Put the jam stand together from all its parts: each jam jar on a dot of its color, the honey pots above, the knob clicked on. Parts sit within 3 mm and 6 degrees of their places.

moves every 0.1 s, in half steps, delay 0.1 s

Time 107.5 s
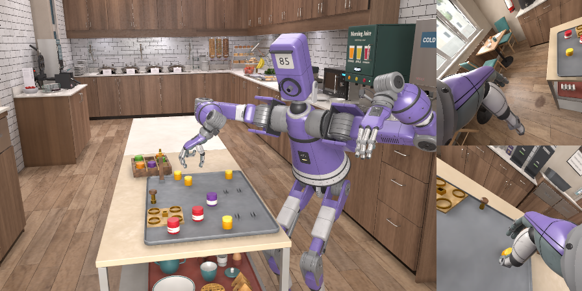C515 R471629632500600500400500494052t515514624i523580625m506581626r490540566e475576704 L612583529500600500564500576096t515512623i521394624m504394625r487393622e682582568

R553494398500486500500e482470381
R551496397498486499500e493472382
R546498401498486499500e502480390
R545506402498486499500e509486395
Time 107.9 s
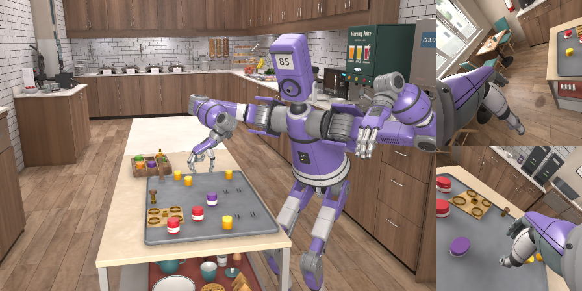C515 R483627608500600500401500483052t515514624i523580625m506581626r490540566e473570679 L612583529500600500565500576096t515512623i521394624m504394625r487393622e682582568

R541518412498488499500
R528534437
R516542465
R505536489
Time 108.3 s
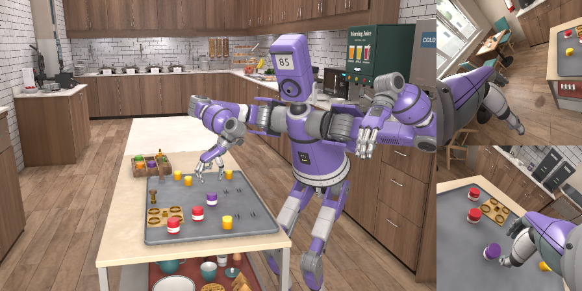C515 R490634594500600500402500478052t515514624i523580625m506581626r490540566e475572663 L613583529500600500565500576096t515512623i521394624m504394625r487393622e682582568

R499526497
R500516500
R500508500
hold
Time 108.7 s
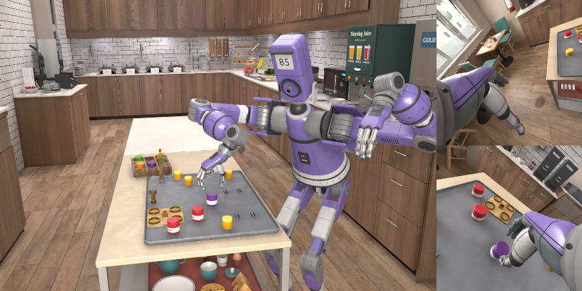C515 R490637594500600500402500478052t515514624i523580625m506581626r490540566e475574662 L612583529500600500565500576096t515512623i521394624m504394625r487393622e682582568

hold
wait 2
R499506502
R499514502502498501500
R497526501
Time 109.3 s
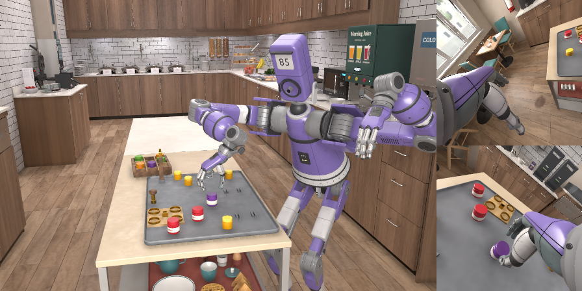C515 R490638594500600500402500478052t515514624i523580625m506581626r490540566e475575662 L613583529500600500565500576096t515512623i521394624m504394625r487393622e682582568

R498534499t500503500i500497500m500497500
R500532500t500505500i500495500m500495500
R500520500t500505500m500495500e502506494
R500510500t500504500i500495500m500494500e501496498
